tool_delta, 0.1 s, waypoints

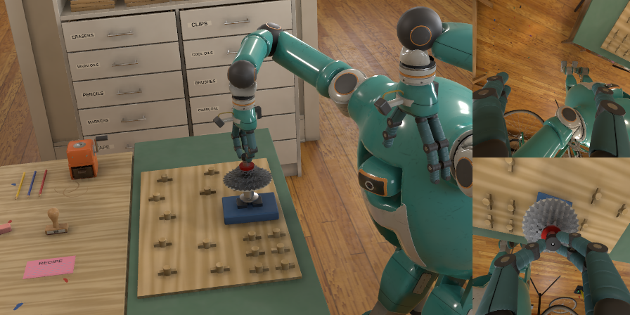R -39 898 1696, -2 100 5, -39 -5 92, 13, tips 0 -15 145, 12 16 146, -12 14 146. L 269 621 1127, 0 100 0, -42 0 91, 126, tips 0 75 145, 12 -74 147, -12 -74 147. Base. Camera 1092, -3 47 88, 100 7 0

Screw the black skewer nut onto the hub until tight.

R501500499500499519487t500506497i500496498m500496498 L500500500500500500500 B500500500
